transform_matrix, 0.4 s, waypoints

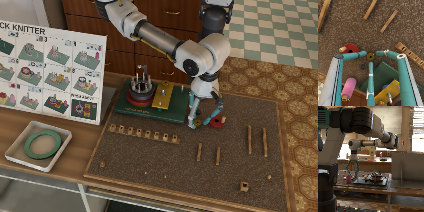R 517 13 834, 0 0 -100, 13 -99 0, 36, tips 0 -23 200, 21 12 199, -22 12 199. Base. Camera 1184 8 1583, -68 -13 -72, -23 97 4
matrix: 0.991 0.135 0.004 0.517 0.135 -0.991 0.000 0.013 0.004 0.000 -1.000 0.834; gripper: 0.036; thumb: 0.000 -0.023 0.200; index: 0.021 0.012 0.199; middle: -0.022 0.012 0.199
base: 0.000 0.000 0.000

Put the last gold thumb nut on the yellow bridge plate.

matrix: 0.990 0.144 0.002 0.516 0.144 -0.989 -0.006 0.014 0.001 0.007 -1.000 0.827; gripper: 0.022; thumb: 0.000 -0.015 0.199; index: 0.014 0.009 0.199; middle: -0.016 0.009 0.199
